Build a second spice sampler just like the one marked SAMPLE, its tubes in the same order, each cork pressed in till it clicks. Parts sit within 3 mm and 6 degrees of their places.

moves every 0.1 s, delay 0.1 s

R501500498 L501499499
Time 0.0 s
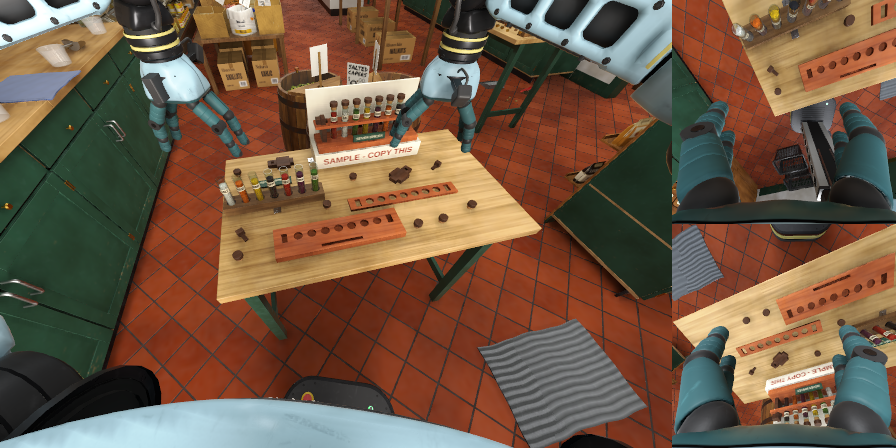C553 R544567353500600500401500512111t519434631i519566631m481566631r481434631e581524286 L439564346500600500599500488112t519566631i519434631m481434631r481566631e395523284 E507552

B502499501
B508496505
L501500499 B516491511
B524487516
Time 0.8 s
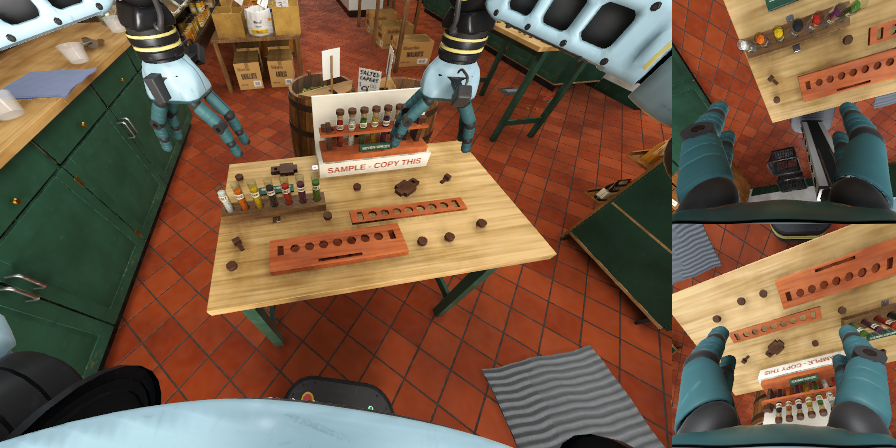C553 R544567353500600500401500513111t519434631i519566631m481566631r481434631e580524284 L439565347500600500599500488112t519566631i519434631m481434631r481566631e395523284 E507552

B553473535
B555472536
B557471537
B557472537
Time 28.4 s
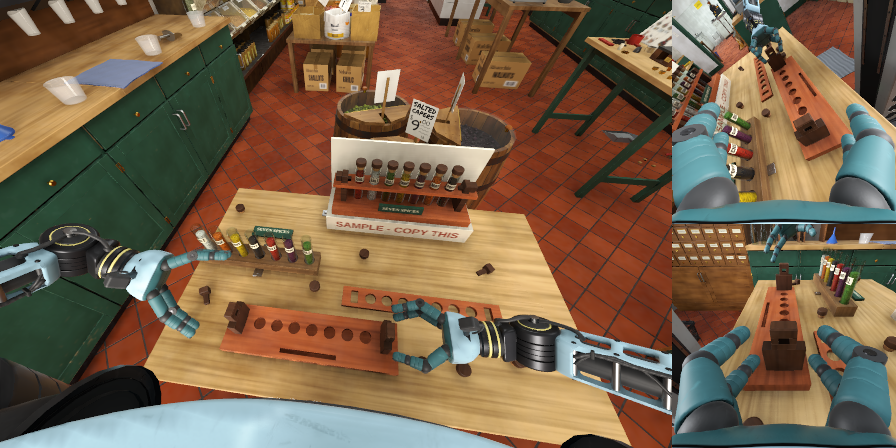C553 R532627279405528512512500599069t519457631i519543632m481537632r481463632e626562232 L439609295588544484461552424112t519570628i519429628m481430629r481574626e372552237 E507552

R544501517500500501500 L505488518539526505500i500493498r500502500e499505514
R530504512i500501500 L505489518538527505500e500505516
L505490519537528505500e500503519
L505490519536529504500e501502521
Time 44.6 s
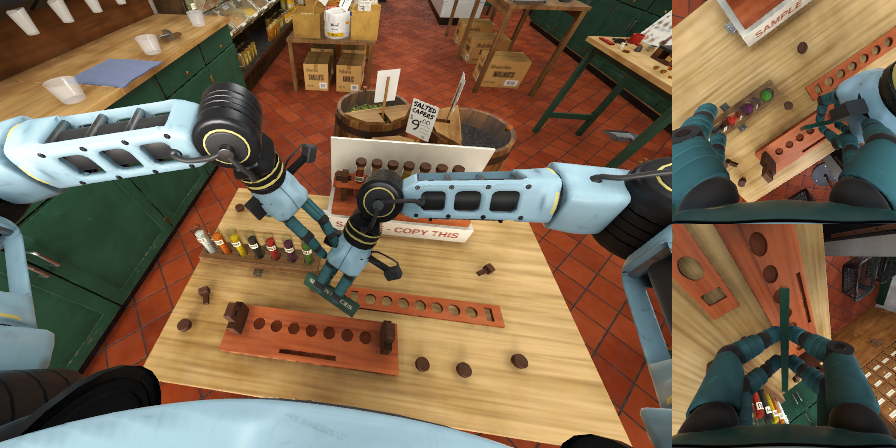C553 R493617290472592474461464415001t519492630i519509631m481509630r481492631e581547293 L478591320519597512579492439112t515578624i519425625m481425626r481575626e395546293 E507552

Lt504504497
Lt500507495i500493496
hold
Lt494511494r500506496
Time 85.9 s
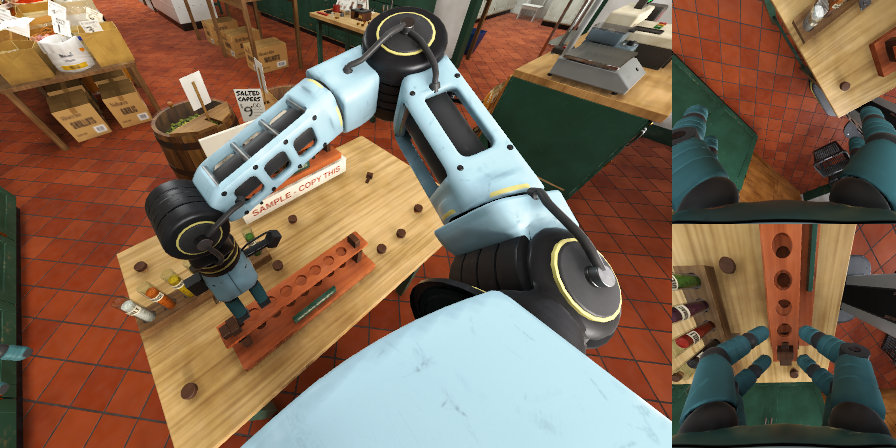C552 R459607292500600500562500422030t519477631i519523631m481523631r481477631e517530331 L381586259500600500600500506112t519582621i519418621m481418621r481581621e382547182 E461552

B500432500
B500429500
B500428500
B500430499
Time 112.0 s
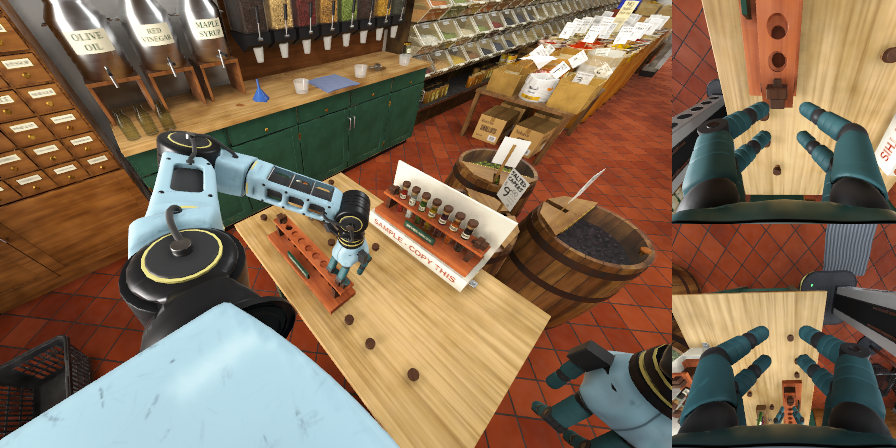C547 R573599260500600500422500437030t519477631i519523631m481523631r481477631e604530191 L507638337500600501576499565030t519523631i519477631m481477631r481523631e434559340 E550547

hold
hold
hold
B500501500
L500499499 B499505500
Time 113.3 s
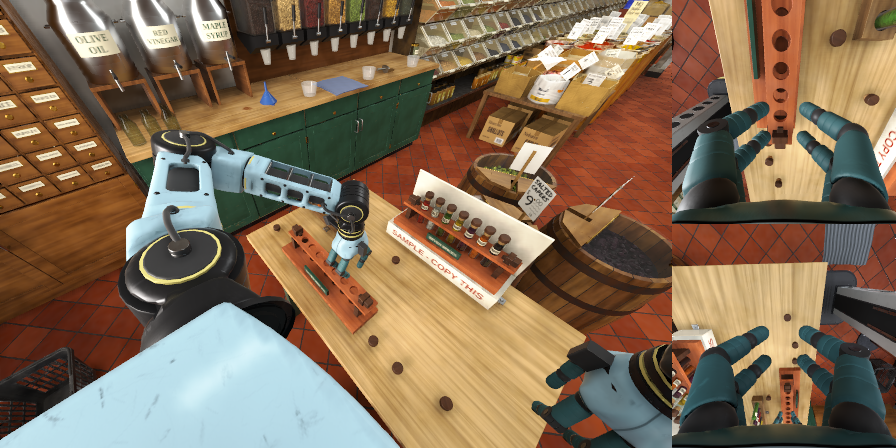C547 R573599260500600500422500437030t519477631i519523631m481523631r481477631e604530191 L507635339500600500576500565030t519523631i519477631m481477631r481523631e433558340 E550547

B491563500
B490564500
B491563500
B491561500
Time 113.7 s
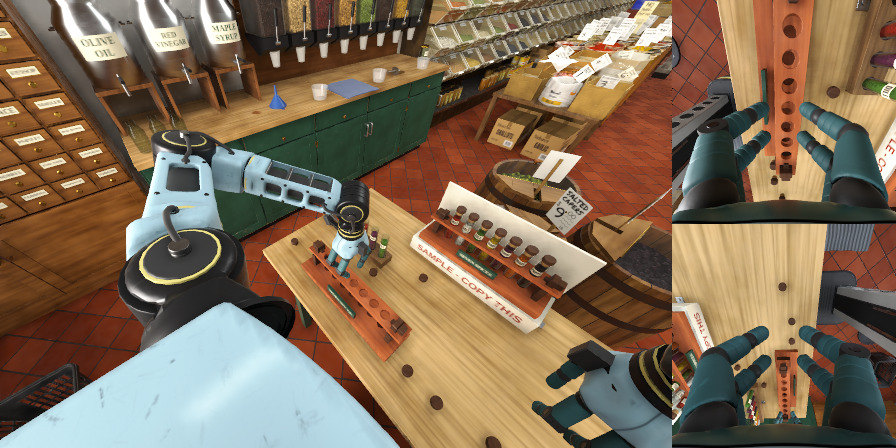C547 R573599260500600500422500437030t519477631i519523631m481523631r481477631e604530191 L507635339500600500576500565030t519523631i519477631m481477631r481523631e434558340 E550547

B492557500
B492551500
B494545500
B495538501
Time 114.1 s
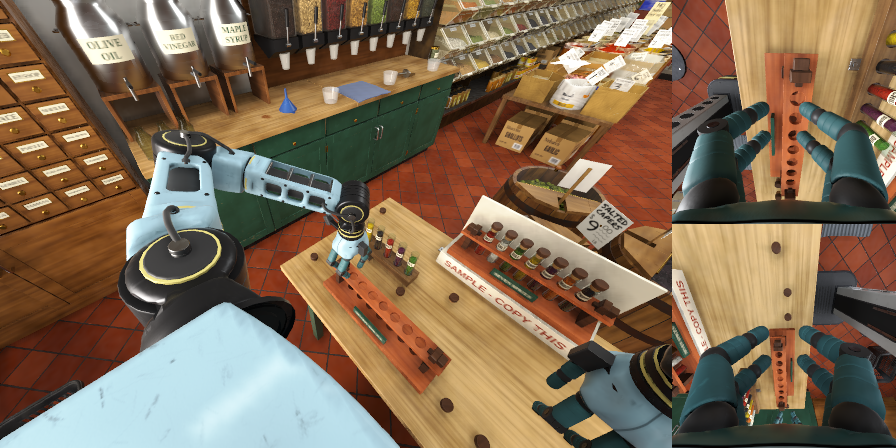C547 R574599260500600500422500437030t519477631i519523631m481523631r481477631e605530190 L508636339500600500576500565030t519523631i519477631m481477631r481523631e435558339 E550547

B496530500
B497520500
B498511500
hold
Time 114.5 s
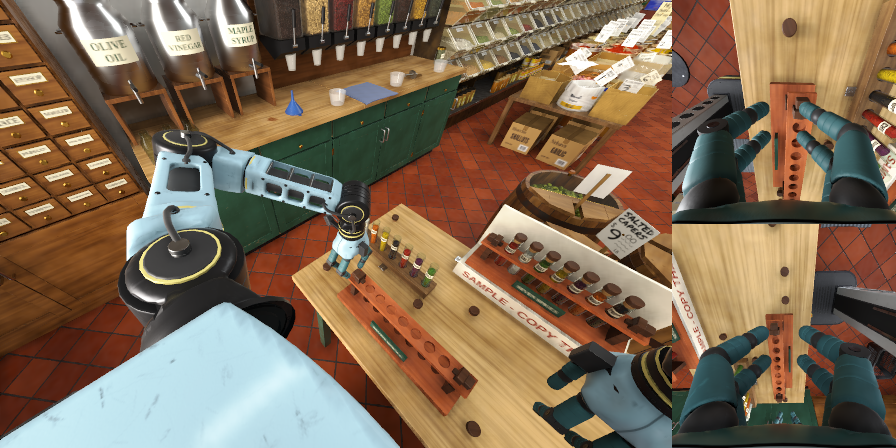C547 R574599259500600500422500437030t519477631i519523631m481523631r481477631e605530190 L508636339500600500576500565030t519523631i519477631m481477631r481523631e435558339 E550547

hold
hold
hold
hold
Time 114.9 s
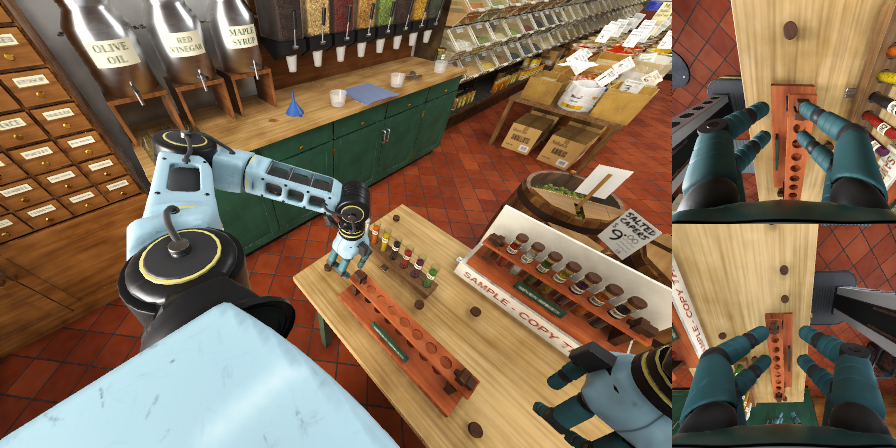C547 R573599260500600500422500437030t519477631i519523631m481523631r481477631e604530191 L507635339500600500576500565030t519523631i519477631m481477631r481523631e434558340 E550547

hold
hold
hold
hold
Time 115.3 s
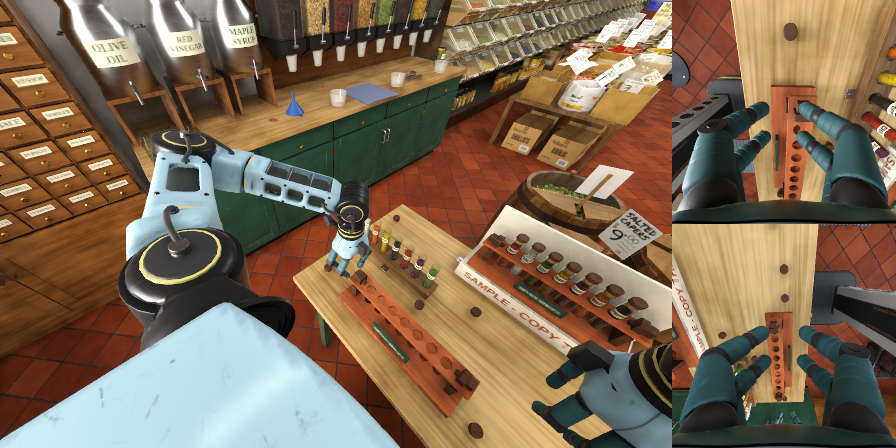C547 R573599260500600500422500437030t519477631i519523631m481523631r481477631e604530191 L507635339500600500576500565030t519523631i519477631m481477631r481523631e434558340 E550547

E492503
E469510
E435520
E403530
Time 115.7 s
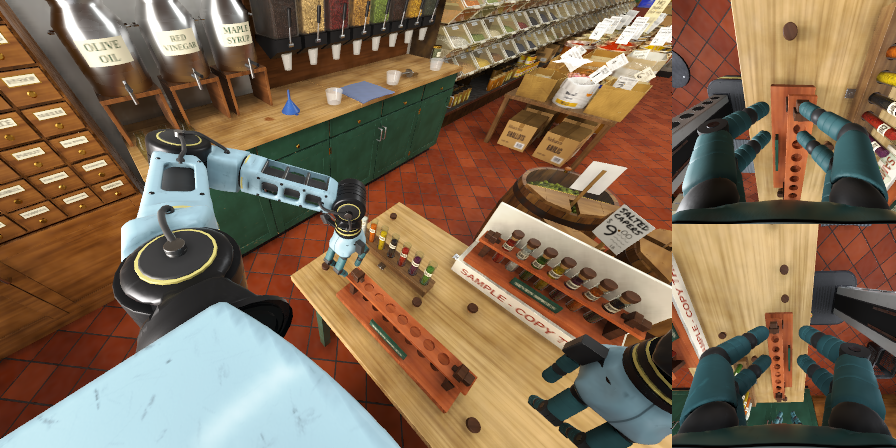C548 R572599262500600500424500435030t519477631i519523631m481523631r481477631e605530195 L504635340500600500574500568030t519523631i519477631m481477631r481523631e430558338 E548547

E382536
E380537
E396532
E429522
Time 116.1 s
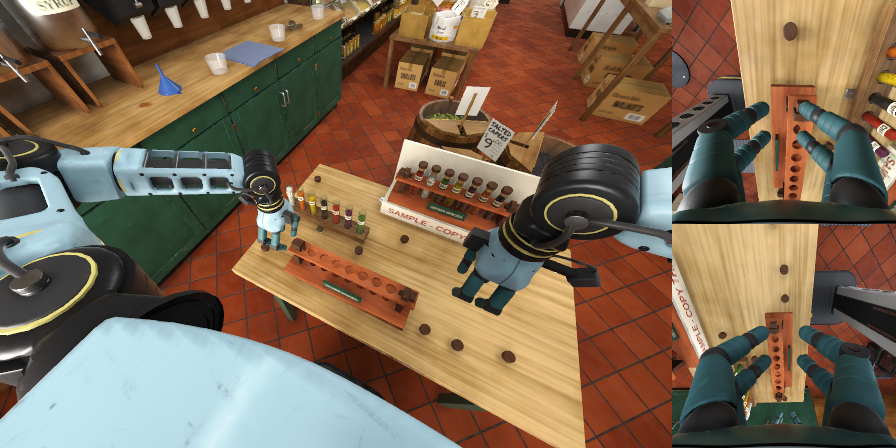C555 R552596292500600500459500409030t519477631i519523631m481523631r481477631e610527245 L457633333500600500538500592030t519523631i519477631m481477631r481523631e391556300 E523555

hold
hold
hold
hold
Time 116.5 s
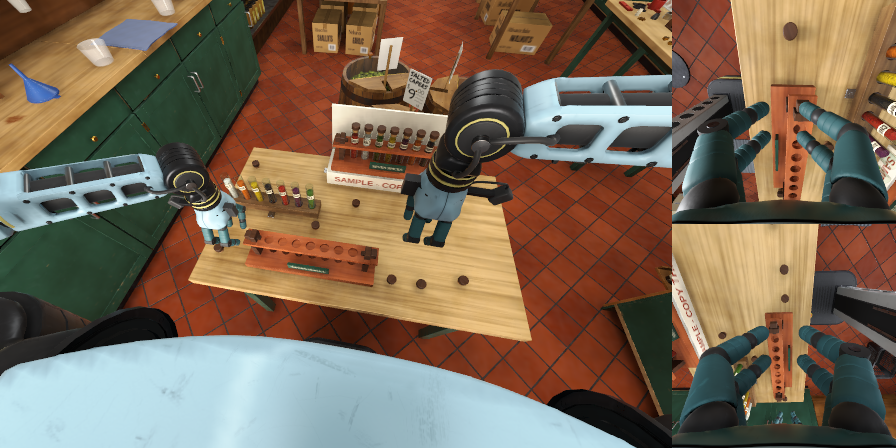C560 R536595304500600500482500402030t519477631i519523631m481523631r481477631e604526272 L434631321500600500515500599030t519523631i519477631m481477631r481523631e378554274 E509559

hold
hold
L510498507t500502500i500497500m500497500r500503500
L520497516t500503500
L534496528
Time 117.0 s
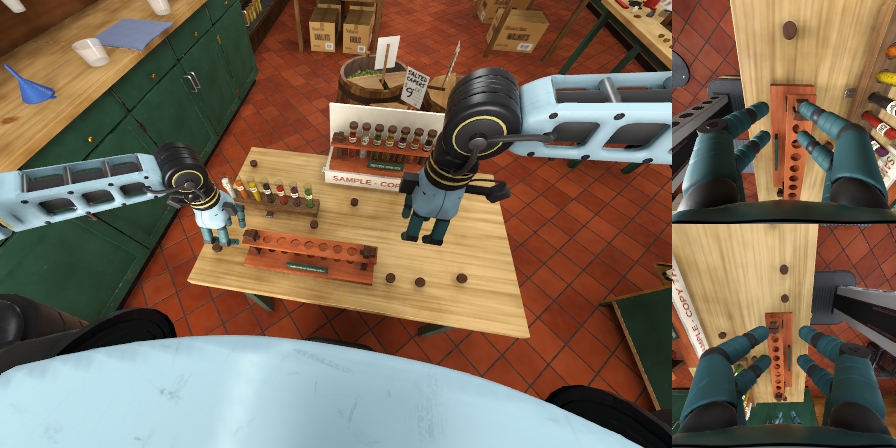C560 R536595304500600500482500402030t519477631i519523631m481523631r481477631e604526273 L435631322500600500514500599032t519524631i519476631m481476631r481524631e378554274 E509559

L543495536t500501500
L549494541
L551493543
L552493543
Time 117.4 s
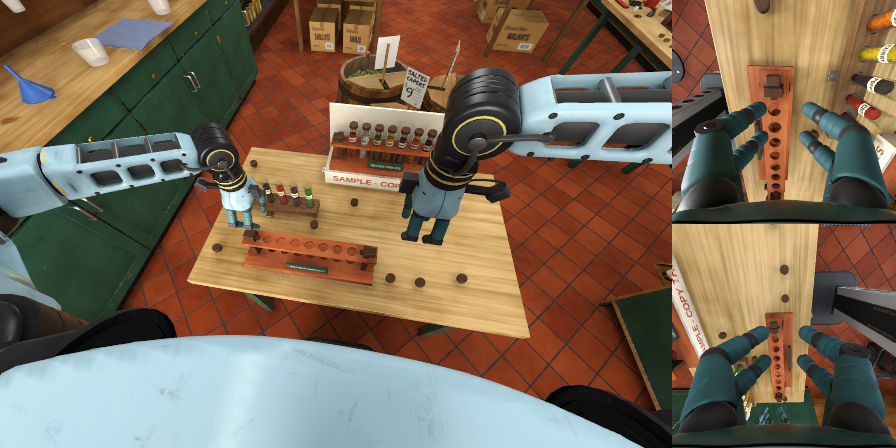C560 R536595304500600500482500402030t519477631i519523631m481523631r481477631e604526273 L448630333500600499514501599036t519526631i519474631m481474631r481526631e386556287 E509559

L552493542501501500500
L552493542e551500540
L551494543
L551495543
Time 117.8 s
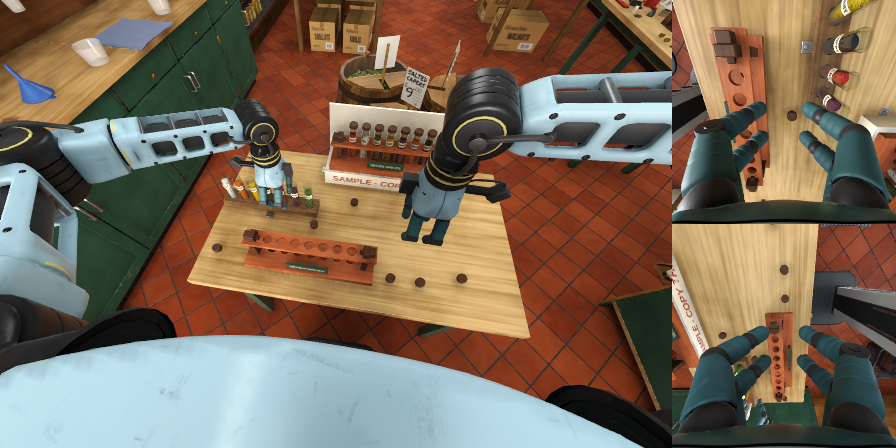C560 R535595304500600500482500402030t519477631i519523631m481523631r481477631e604526273 L464628347500600499515501599036t519526631i519474631m481474631r481526631e401558302 E509559

L550498542
L543505535
L533512527
L519515516
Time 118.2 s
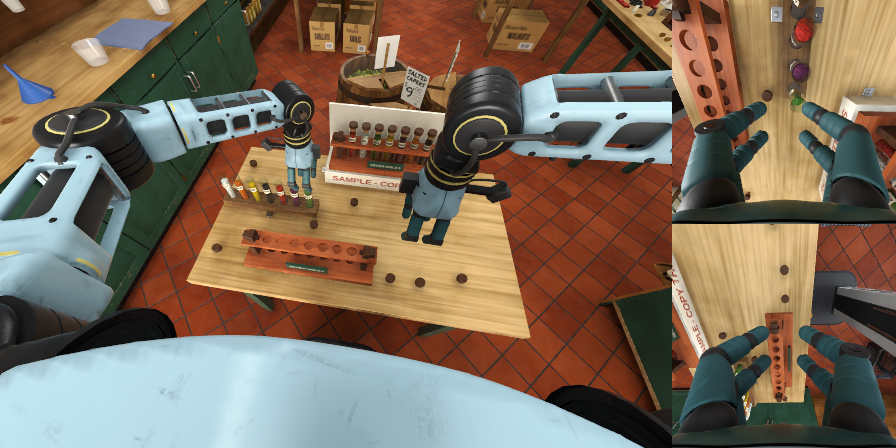C560 R535595304500600500482500402030t519477631i519523631m481523631r481477631e603526272 L479628360499600499515501599036t519526631i519474631m481474631r481526631e419558311 E509559

L509514508
L502510502
hold
hold
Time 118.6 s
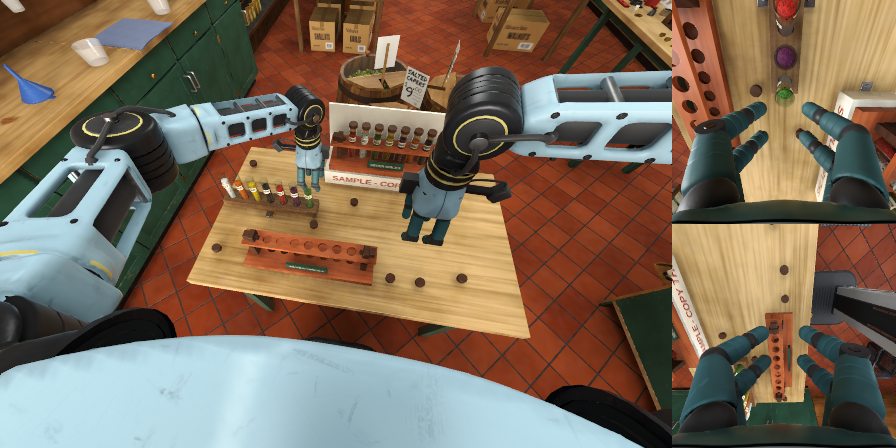C560 R535595304500600500482500402030t519477631i519523631m481523631r481477631e604526272 L482632363500600500515500599036t519526631i519474631m481474631r481526631e427561313 E509559

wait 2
L500500499
hold
L499503499
L498508499
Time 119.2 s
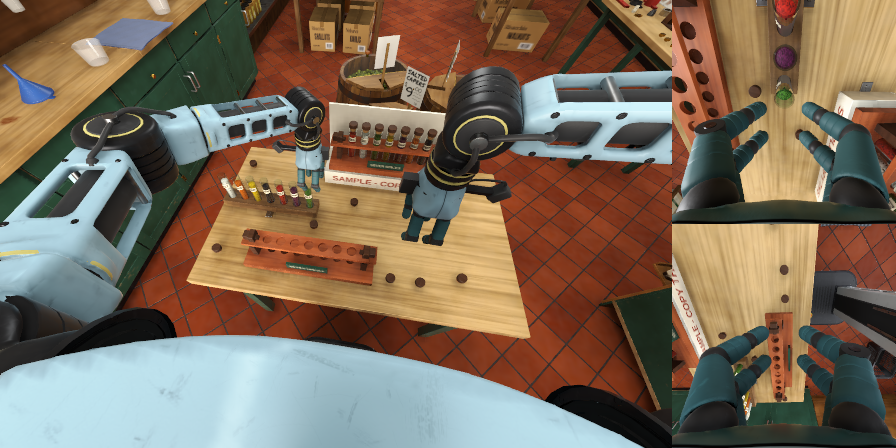C560 R535595304500600500482500402030t519477631i519523631m481523631r481477631e604526272 L482633364500600500515500599036t519526631i519474631m481474631r481526631e427561313 E509559

L498515499500501500500
L498520500
L499521499
L499518499500500499500
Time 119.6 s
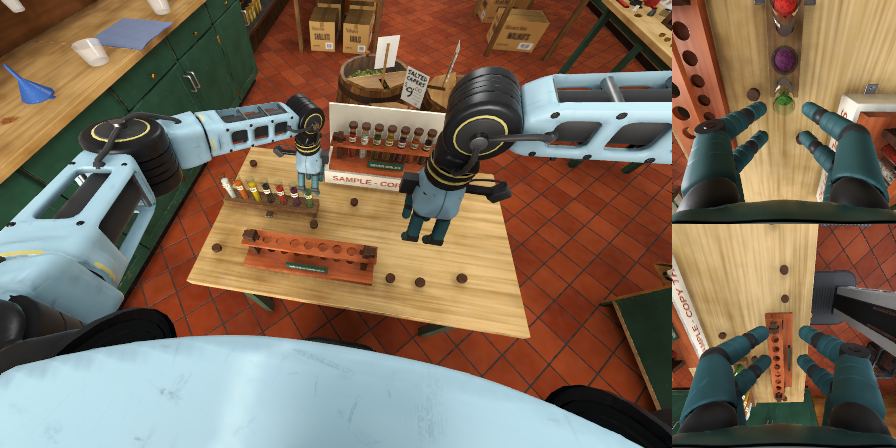C560 R535595304500600500482500402030t519477631i519523631m481523631r481477631e604526272 L482638364500600500516500599036t519526631i519474631m481474631r481526631e428563313 E509559

L499512499
hold
hold
hold
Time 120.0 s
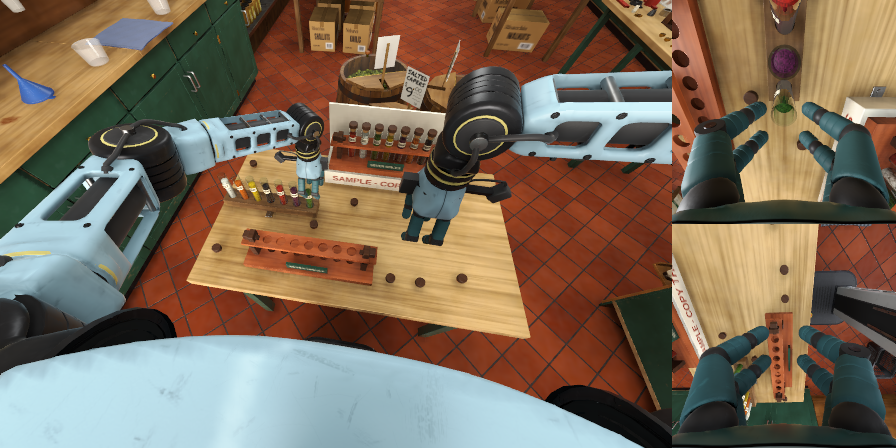C560 R535595304500600500482500402030t519477631i519523631m481523631r481477631e604526272 L482642364500600500516500599036t519526631i519474631m481474631r481526631e428565312 E509559

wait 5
Lt500492500i500507500
hold
hold
Li500507500
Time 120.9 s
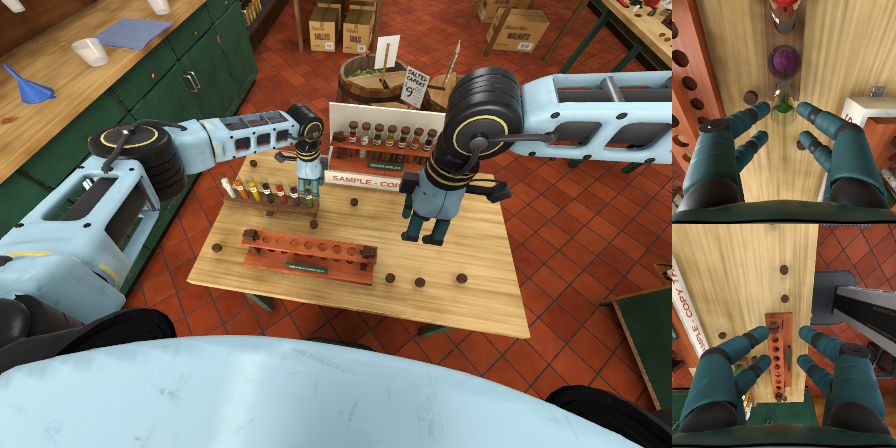C560 R535595304500600500482500402030t519477631i519523631m481523631r481477631e604526272 L482642364501600500516500599024t519520631i519479631m481474631r481526631e428565312 E509559

Li500507500
Lt500498500
Lt500497499i500507499
Lt500495499i500509499
Lt500494498i500510498
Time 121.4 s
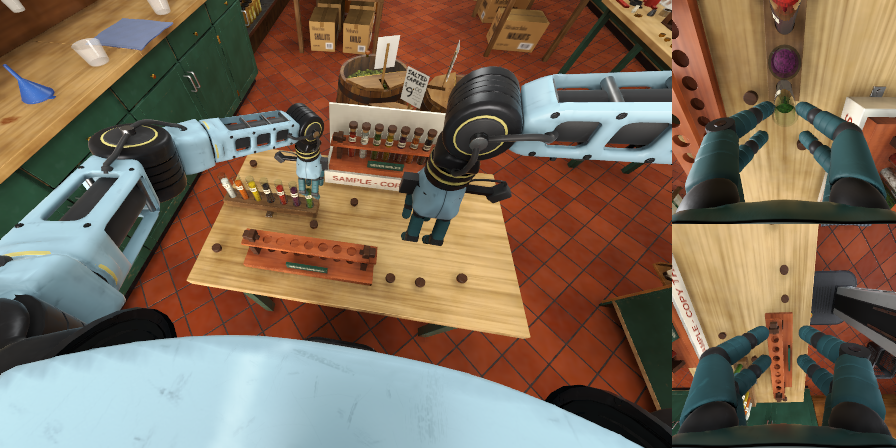C560 R535595304500600500482500402030t519477631i519523631m481523631r481477631e604526273 L482642364500600500516500599020t519519631i519483633m481474631r481526631e428565313 E509559

Lt500493498i500511497
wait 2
L499486499
L499471499
L499452499
L499441496
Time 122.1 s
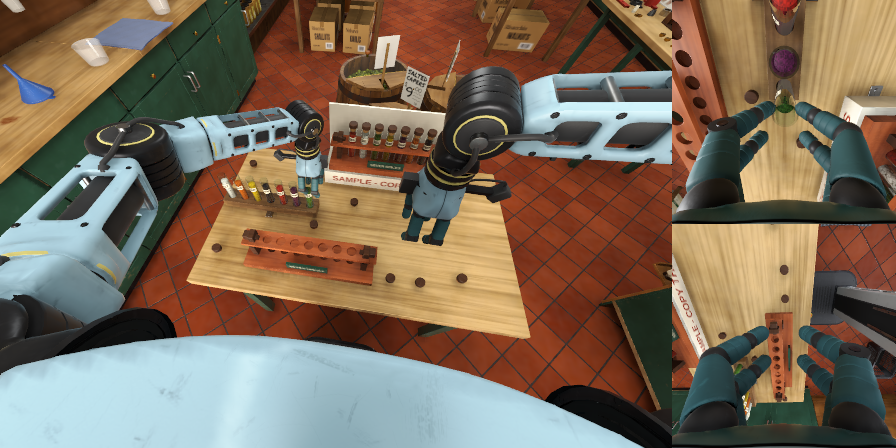C560 R535595304500600500482500402030t519477631i519523631m481523631r481477631e604526272 L482639364501600500516500599020t519519631i519483632m481474631r481526631e427564312 E509559

L497440482
L494446467499500501500
L490459450498500501500
L488469439497500501500
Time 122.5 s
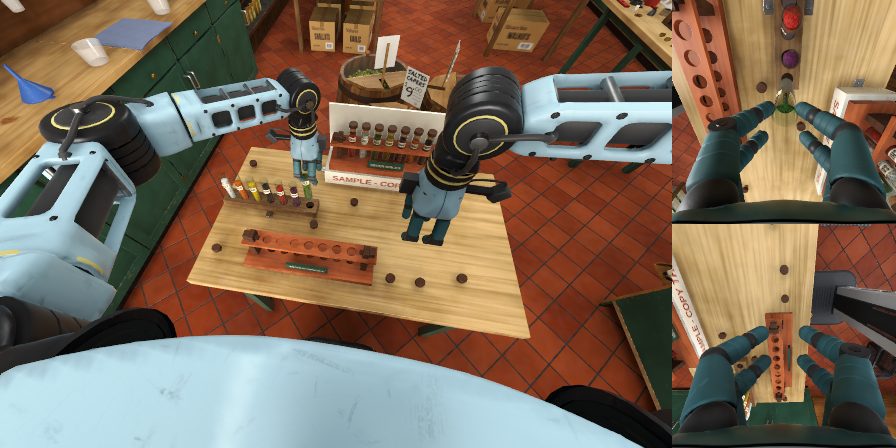C560 R535595304500600500482500402030t519477631i519523631m481523631r481477631e604526272 L481621360501600501516499599020t519519631i519483632m481474631r481526631e421556312 E509559

L487477433
L487481430497500500500
L487488430496500501500e469494483
L487497433e472498483
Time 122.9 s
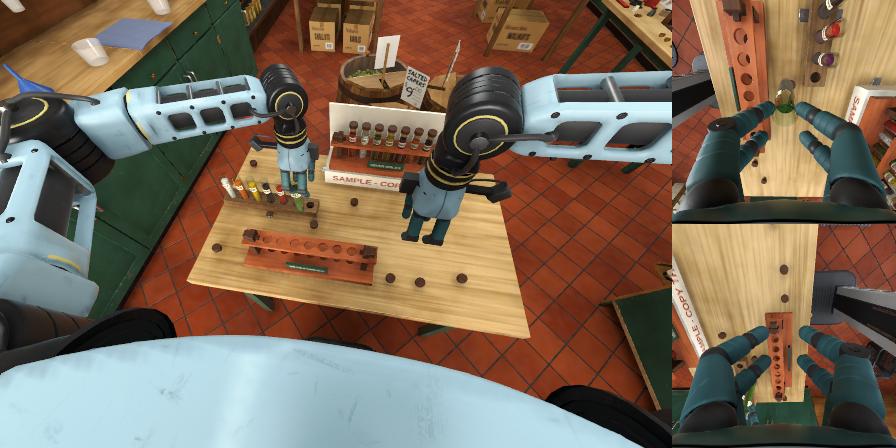C560 R535595304500600500482500402030t519477631i519523631m481523631r481477631e604526272 L478612341500600500516500599020t519519631i519483632m481474631r481526631e409553307 E509559

L490512449e482503488
L494525469e492508494
L498527486
L500522494
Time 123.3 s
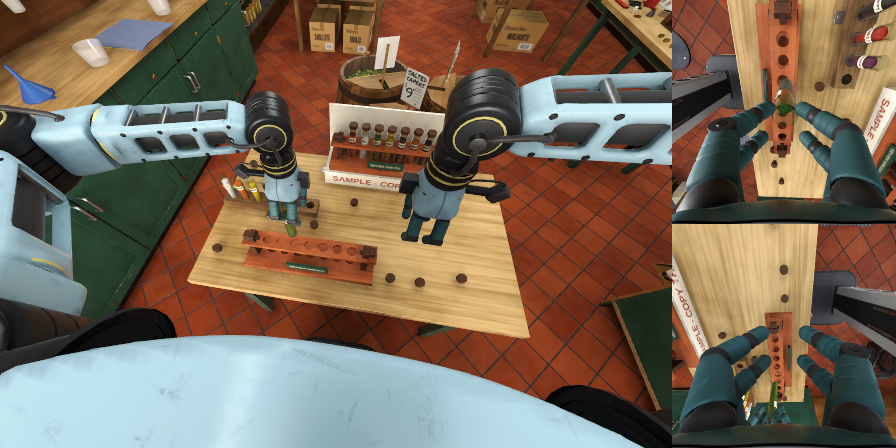C560 R535595304500600500482500402030t519477631i519523631m481523631r481477631e604526273 L474614324500600498516502599020t519519631i519483632m481474631r481526631e401553303 E509559

L500513497
hold
L500502498
hold
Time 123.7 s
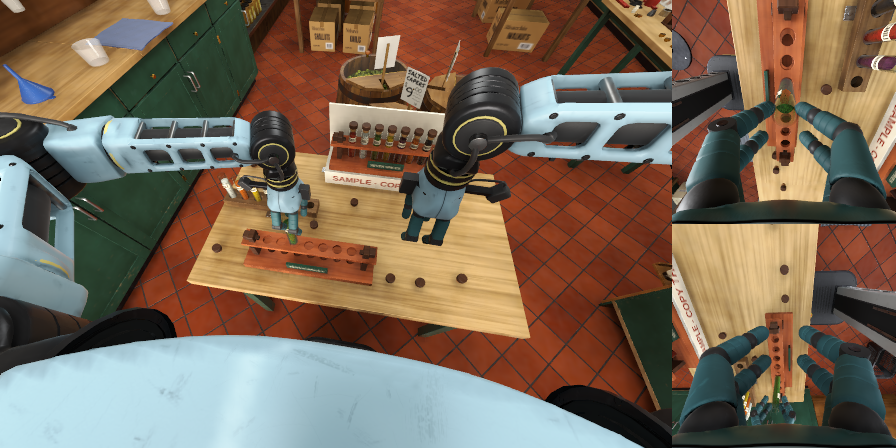C560 R535595304500600500482500402030t519477631i519523631m481523631r481477631e604526272 L474620322499600496516504599020t519519631i519483632m481474631r481526631e401555303 E509559

L500500499
hold
hold
hold
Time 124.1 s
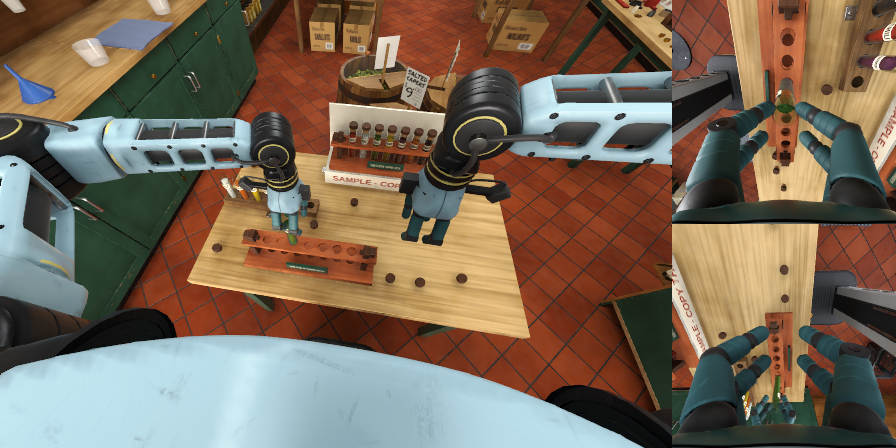C560 R535595304500600500482500402030t519477631i519523631m481523631r481477631e604526273 L474620322499600496516504599020t519519631i519483632m481474631r481526631e402555303 E509559

L501500499
L502501499500501500500
L502503500
L501506500
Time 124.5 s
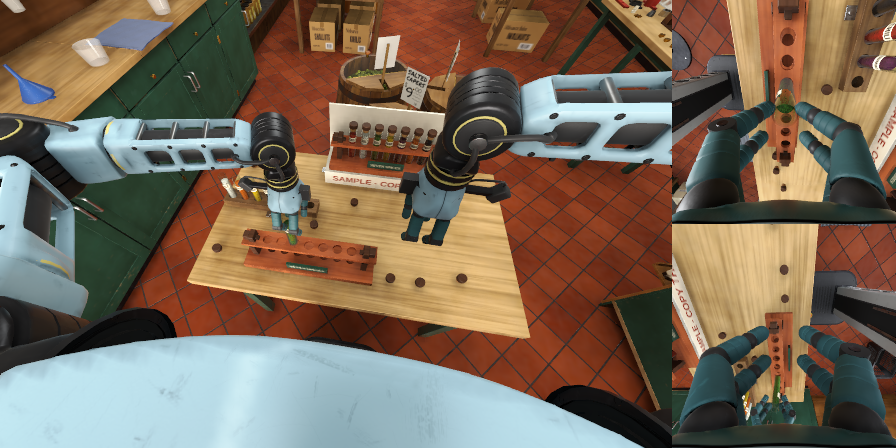C560 R535595304500600500482500402030t519477631i519523631m481523631r481477631e604526273 L474620322499600496516504599020t519519631i519483632m481474631r481526631e402555303 E509559

L500509499
L500511499
L500509499
hold
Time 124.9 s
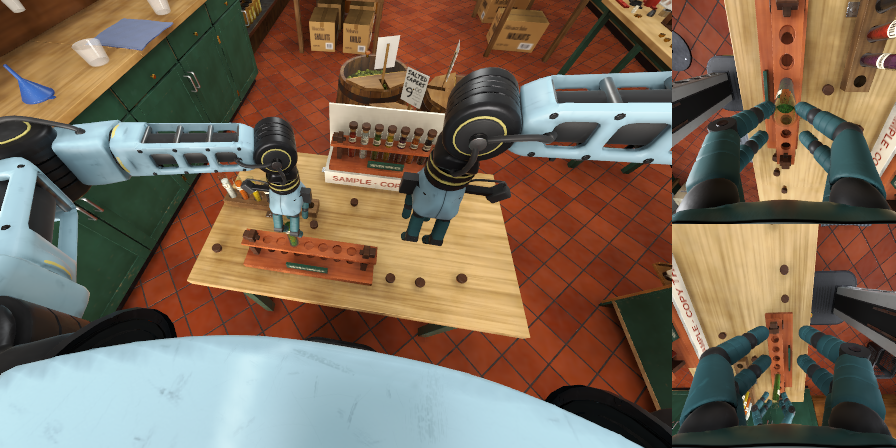C560 R535595304500600500482500402030t519477631i519523631m481523631r481477631e604526273 L474623323499600496517504599020t519519631i519483632m481474631r481526631e402556303 E509559

hold
hold
hold
L500509498
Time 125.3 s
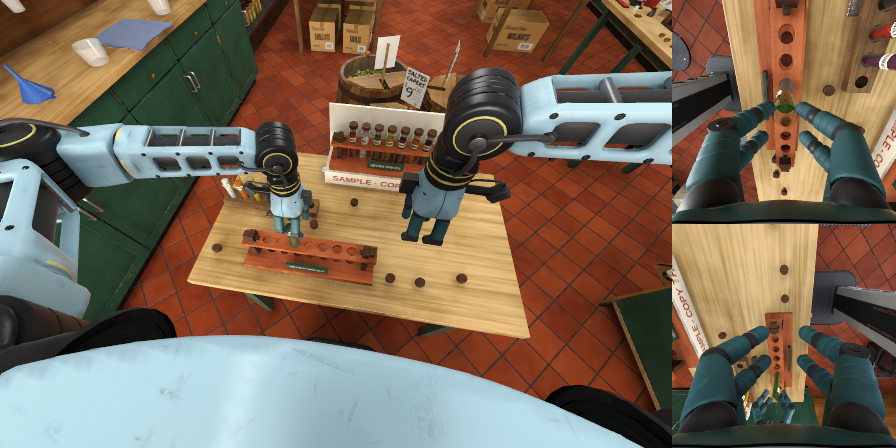C560 R535595304500600500482500402030t519477631i519523631m481523631r481477631e604526273 L474625323499600496517504599020t519519631i519483632m481474631r481526631e402557303 E509559

L500520498
L500530498
L500534499
L500531499
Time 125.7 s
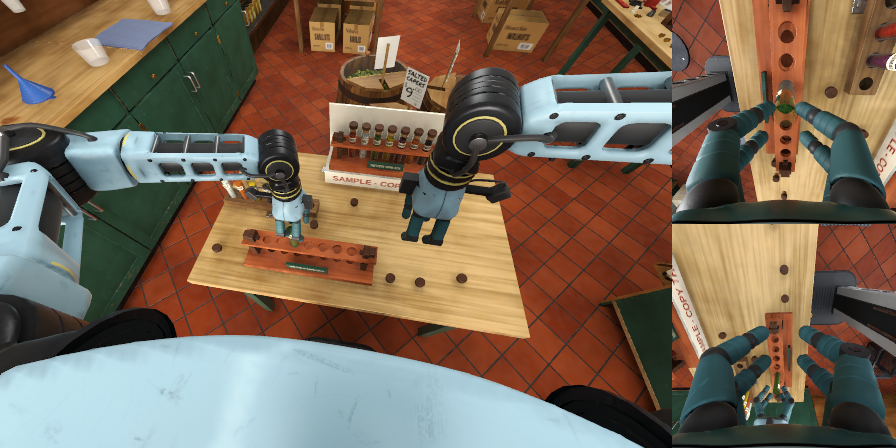C560 R535595304500600500482500402030t519477631i519523631m481523631r481477631e604526273 L474630323499600496517504599020t519519631i519483632m481474631r481526631e403559303 E509559

L500526499
L500518498
L500512498
L500506498
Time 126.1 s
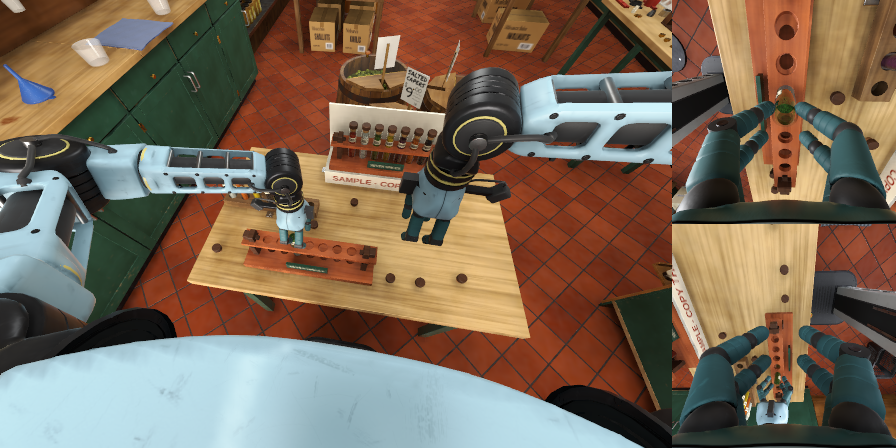C560 R535595304500600500482500402030t519477631i519523631m481523631r481477631e604526273 L474639322499600496517504599020t519519631i519483632m481474631r481526631e404563303 E509559

hold
hold
L500500499
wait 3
Lt500499500i500501499
Lt500499500
Lt500501500i500499500m500499500r500501500
L500498499t500503500i500498500m500496500r500504500
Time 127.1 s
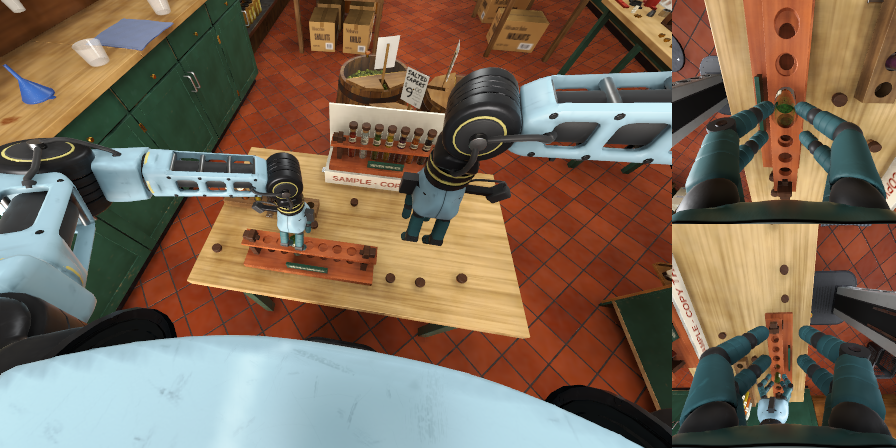C560 R535595304500600500482500402030t519477631i519523631m481523631r481477631e604526273 L474640322499600496517504599022t519520632i519481632m481474631r481526631e404564303 E509559

L500488499t500505500i500496500m500494500r500506500
L500476502m500498500r500502500
L499467514t500504500i500492499m500503500r500497500
L497466529501500500500i500494499m500504500r500496500
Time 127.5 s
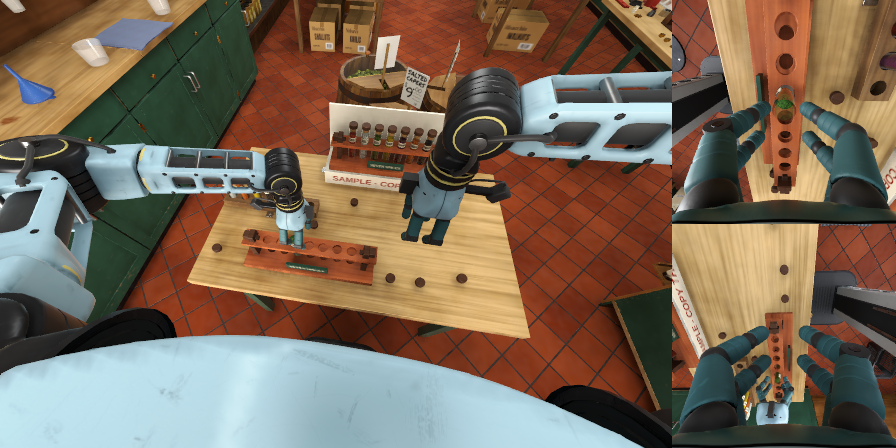C560 R535595304500600500482500402030t519477631i519523631m481523631r481477631e604526273 L474636323500600496517504599030t519524632i519478632m481470631r481530631e404562303 E509559

L496473545i500496499
L495482555501500500500e514491510
L495489561e519494512
L495493563502500499500e522495513
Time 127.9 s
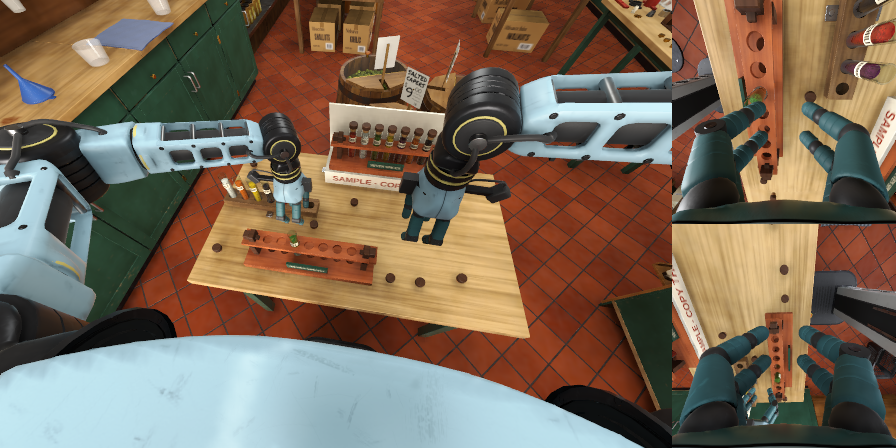C560 R535595304500600500482500402030t519477631i519523631m481523631r481477631e604526273 L473628337500600497517503599037t519526632i519473631m481474631r481526631e405559305 E509559

L495497564
L495500562503499499500i500501499
L495507552503499500500
L497514539i500501500
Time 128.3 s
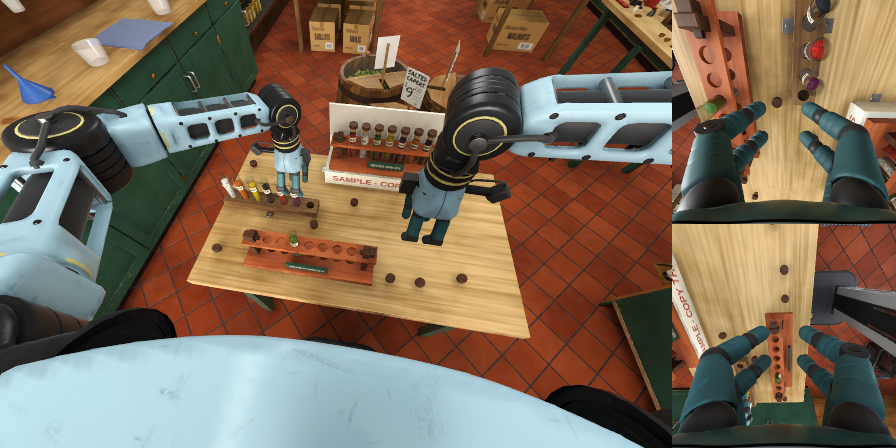C560 R535595304500600500482500402030t519477631i519523631m481523631r481477631e604526273 L472627357501600497516503599036t519526632i519474631m481474631r481526631e413558309 E509559

L498516523
L499514511
L499510503
hold
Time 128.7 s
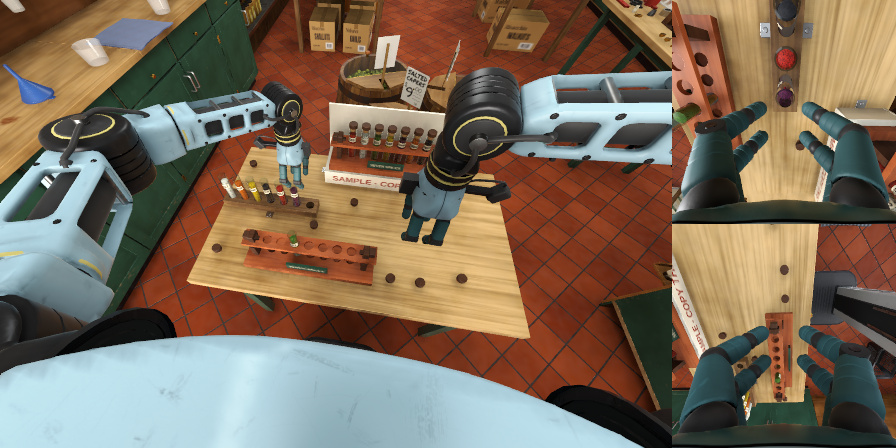C560 R535595304500600500482500402030t519477631i519523631m481523631r481477631e604526272 L471632365500600498516502599036t519526632i519474631m481474631r481526631e419560311 E509559

hold
L500501499
hold
hold
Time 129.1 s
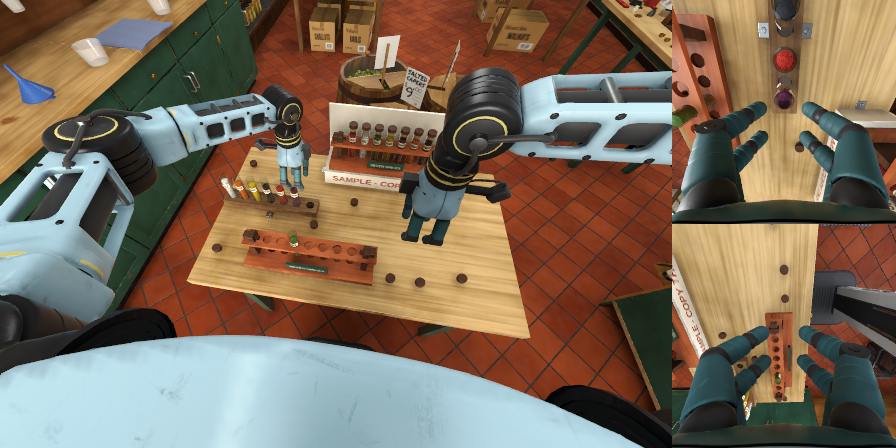C560 R535595304500600500482500402030t519477631i519523631m481523631r481477631e604526272 L471633366500600499516501599036t519526632i519474631m481474631r481526631e420561311 E509559

hold
L500505499501500500500
L500511499
L500517499
L500520499
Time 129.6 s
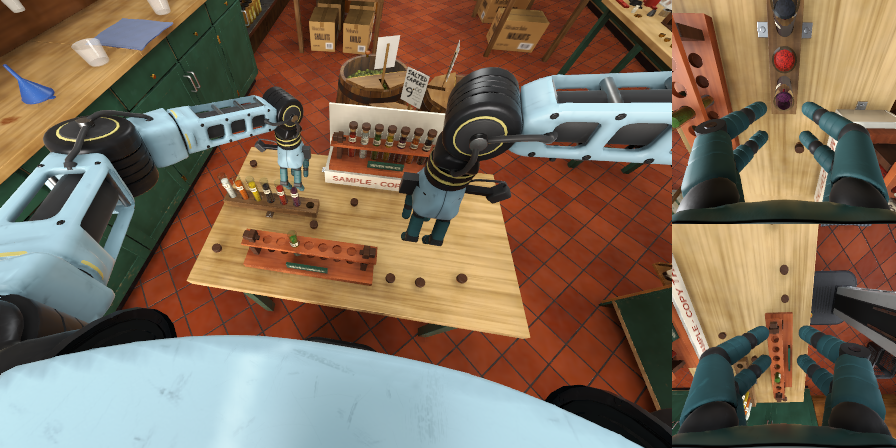C560 R535595304500600500482500402030t519477631i519523631m481523631r481477631e604526273 L471635366500600500516500599036t519526632i519474631m481474631r481526631e420561311 E509559

L500519498
L500515498
L500508498501500500500
hold
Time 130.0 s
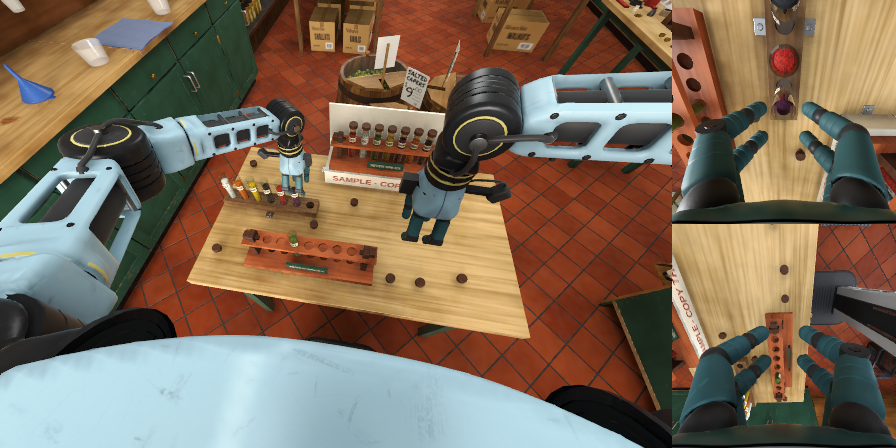C560 R535595304500600500482500402030t519477631i519523631m481523631r481477631e604526272 L471641366500600500516500599036t519526632i519474631m481474631r481526631e421564311 E509559

hold
L499500499
hold
hold
hold
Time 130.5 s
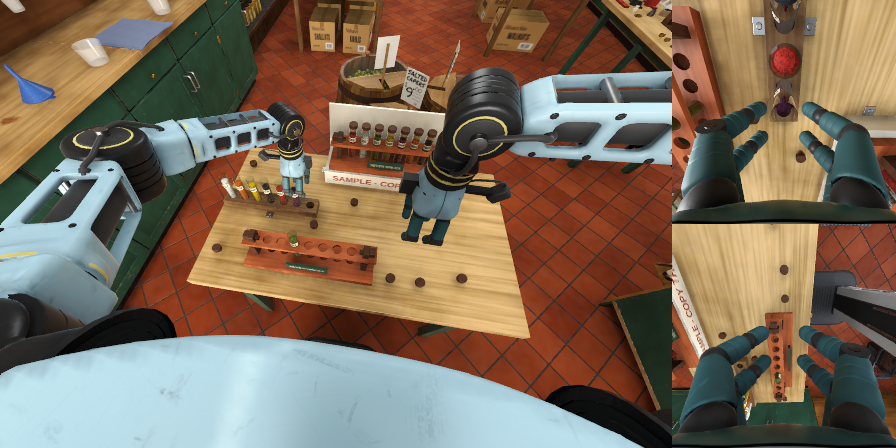C560 R535595304500600500482500402030t519477631i519523631m481523631r481477631e604526272 L471642366500600500516500599036t519526632i519474631m481474631r481526631e421565311 E509559

Lt500492499i500507500
hold
Li500507500
Li500506500
Li500507499
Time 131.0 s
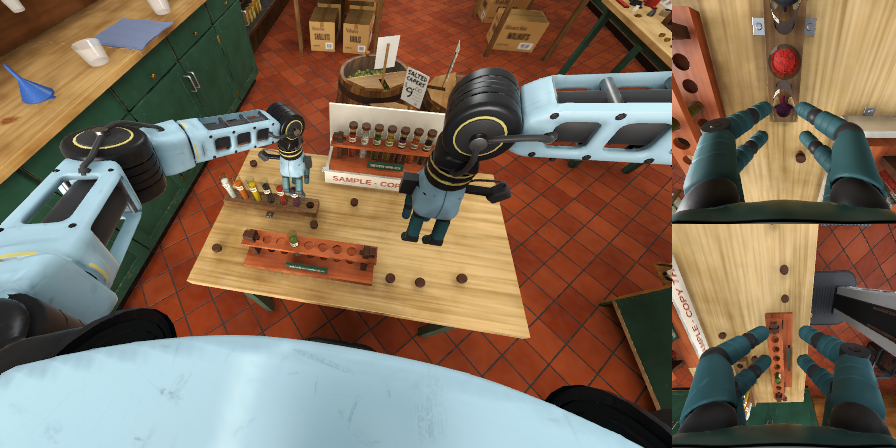C560 R535595304500600500482500402030t519477631i519523631m481523631r481477631e604526272 L471642366500600500516500599023t519519631i519480631m481474631r481526631e421565311 E509559

Lt500497500i500508499
Li500509499
Lt500495500i500509498
Lt500493499i500510497
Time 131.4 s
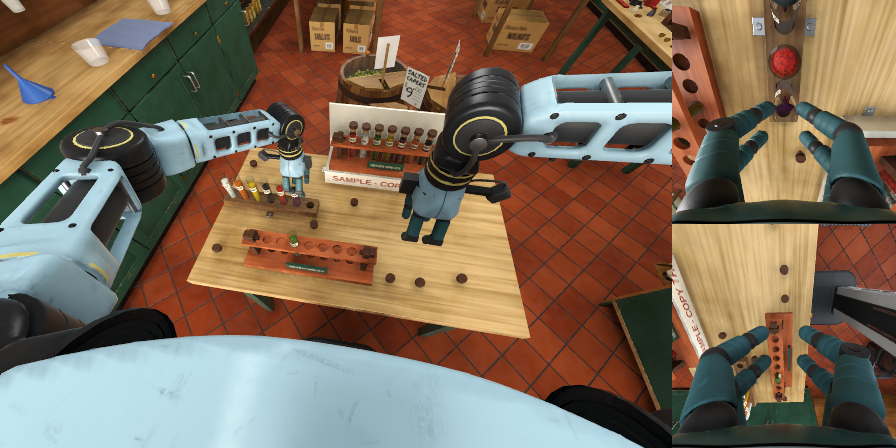C560 R535595304500600500482500402030t519477631i519523631m481523631r481477631e604526273 L471642366500600500516500599021t519520632i519483632m481474631r481526631e421565311 E509559

Lt500491499i500511496
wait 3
L500487499
L500472499
L500453499
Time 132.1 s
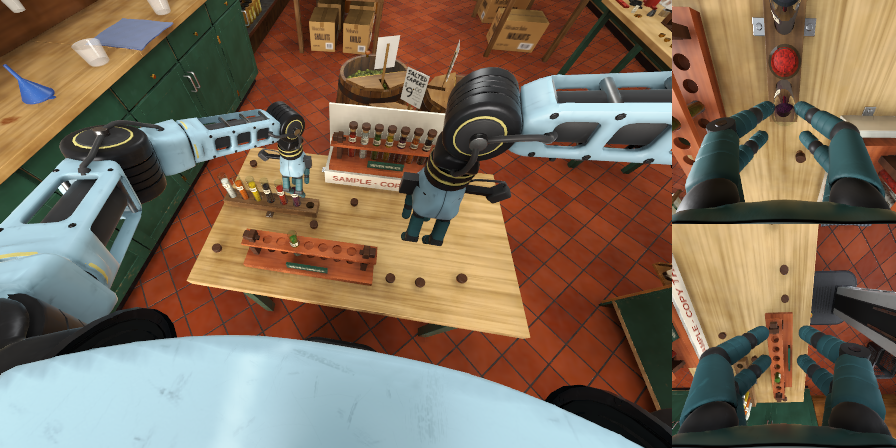C560 R535595304500600500482500402030t519477631i519523631m481523631r481477631e604526273 L471641366500600500516500599020t519518633i519482632m481474631r481526631e421564311 E509559

L501442496
L507441484
L514447471499500500500
L521460456
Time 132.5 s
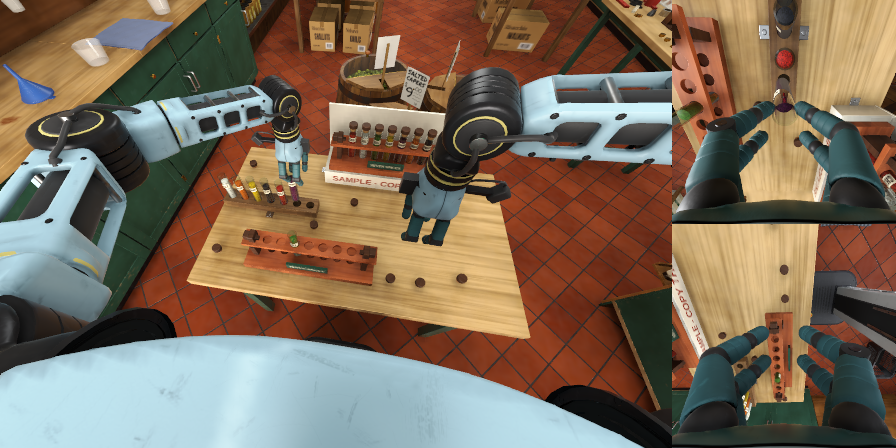C560 R535595304500600500482500402030t519477631i519523631m481523631r481477631e604526272 L472623364500600501516499599020t519519633i519482632m481474631r481526631e416556310 E509559

L526471446
L529479440498501500500
L531483437
L531485436e504494502
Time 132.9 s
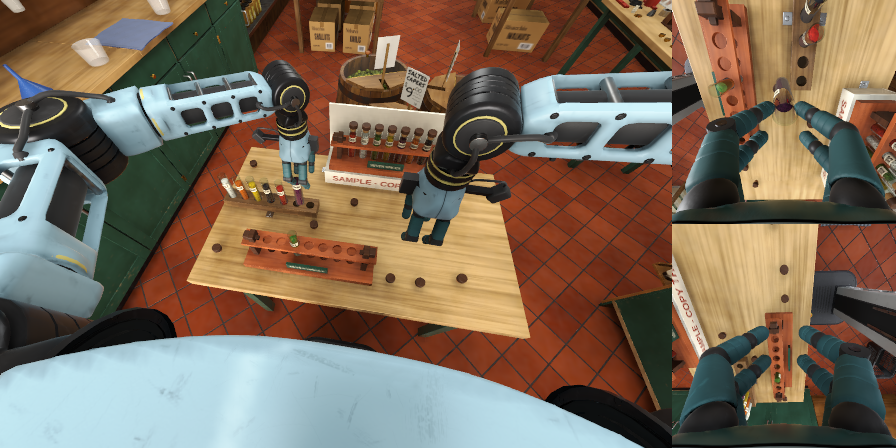C560 R535595304500600500482500402030t519477631i519523631m481523631r481477631e604526272 L479614350500600501516499599020t519518633i519482632m481474631r481526631e413553309 E509559

L531487436498500500500e509493504
L531493437
L529501440497500500500
L522515455
